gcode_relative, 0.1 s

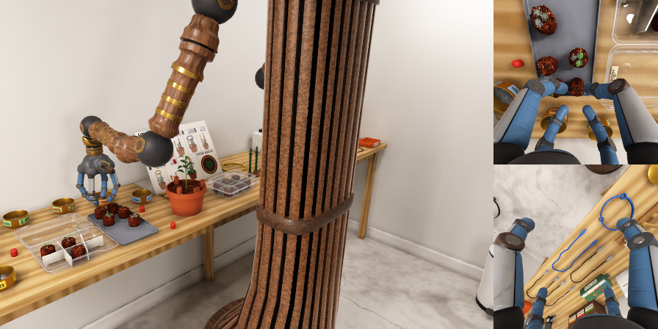R 280 -777 257, 1 0 -100, 100 -7 1, 195, tips 0 -110 179, 109 0 179, 0 109 179, -109 0 179. L 573 401 90, 0 0 -100, -70 72 0, 50, tips 0 35 179, 35 0 179, 0 -35 179, -34 0 179. Base. Camera -740 989 702, 64 -70 -33, -73 -68 3

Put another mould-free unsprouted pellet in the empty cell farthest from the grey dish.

T2 G91 G1 X0.0 Y0.7 Z-3.7 A0.0 B0.0 C0.5 S49.9
